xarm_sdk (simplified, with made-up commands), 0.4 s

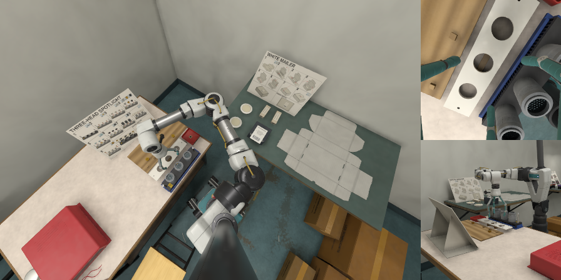R 480 -1 95, -1 0 -100, -99 -17 1, 117, tips 0 -65 200, 56 33 200, -56 32 199. Base. Camera 132 -44 987, 25 -25 -93, -70 -71 0
arm.set_servo_cartesian([480.2, -0.8, 94.8, 179.5, 0.0, -80.4])
arm.set_gripper_position(568)
arm.move_thumb(0.0, -65.0, 199.7)
arm.move_index(56.1, 32.7, 199.5)
arm.move_middle(-56.0, 32.3, 199.2)
base.move(0.0, 0.0, 0.0)

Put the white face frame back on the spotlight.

arm.set_servo_cartesian([480.6, -1.0, 51.9, 180.0, 0.0, -80.4])
arm.set_gripper_position(571)
arm.move_index(56.0, 32.8, 199.4)
arm.move_middle(-56.0, 32.5, 199.2)
base.move(0.0, -0.1, 0.0)
